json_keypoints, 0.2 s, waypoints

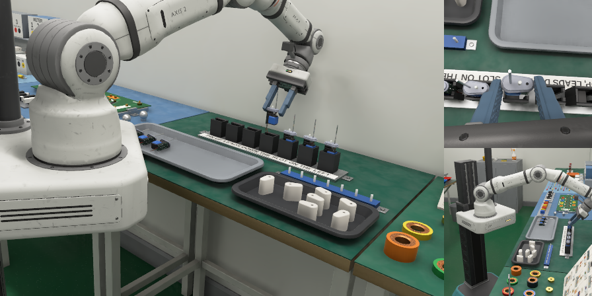R 551 322 928, -51 -36 -78, -67 74 10, 37. Base. Camera 97 -739 1212, 27 90 -33, 96 -26 7
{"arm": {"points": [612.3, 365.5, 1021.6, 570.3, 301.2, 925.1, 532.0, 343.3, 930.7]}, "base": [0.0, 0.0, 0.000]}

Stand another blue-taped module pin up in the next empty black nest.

{"arm": {"points": [610.5, 366.2, 1008.1, 567.5, 304.4, 911.4, 533.5, 341.6, 915.9]}}
